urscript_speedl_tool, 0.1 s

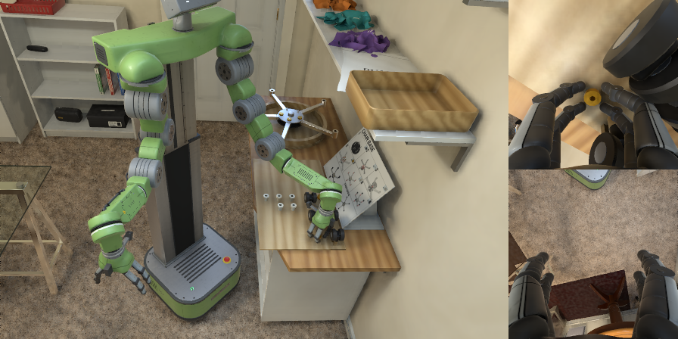R -334 1003 610, 0 100 0, 98 0 -20, 126, tips 18 -74 147, 18 74 147, -18 74 147, -18 -74 147. L 354 1175 961, 0 100 0, 74 0 67, 22, tips 18 18 147, 18 -19 146, -18 -19 147, -18 19 147. Base. Camera 1978, 5 65 76, 100 -7 0

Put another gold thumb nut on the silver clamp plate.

speedl(in_tool([0.000, 0.000, 0.000, 0.00, 0.00, 0.00]), a=5) # right
rq_move(0) # right
set_thumb([0.000, 0.000, 0.000]) # right
set_index([0.000, 0.000, 0.000]) # right
set_middle([0.000, 0.000, 0.000]) # right
set_ring([0.000, 0.000, 0.000]) # right
speedl(in_tool([0.000, 0.000, 0.000, 0.00, 0.00, 0.00]), a=5) # left
rq_move(230) # left
set_thumb([0.000, 0.000, 0.000]) # left
set_index([0.000, 0.000, 0.000]) # left
set_middle([0.000, 0.000, 0.000]) # left
set_ring([0.000, 0.000, 0.000]) # left
set_base([0.000, 0.000, 0.00])
